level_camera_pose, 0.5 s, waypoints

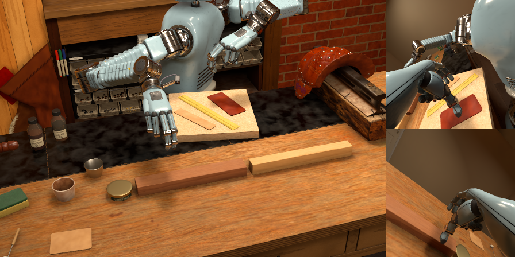R -101 866 1299, 5 98 -21, 23 -21 -95, 74, tips 16 44 128, 25 134 128, 7 134 127, -9 64 71, -20 61 63. L 92 840 1748, -6 100 7, 86 2 51, 83, tips 16 -40 127, 26 -139 128, 7 -139 127, -10 -63 72, -21 -61 63. Camera 1927, -2 54 84, 100 3 0
R475717575505598479523479405074t500500500i500500500m500500500r500500500l500500500 L523710687494600507586502551083t500500500i500500500m500500500r500500500l500500500

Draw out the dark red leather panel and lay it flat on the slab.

done
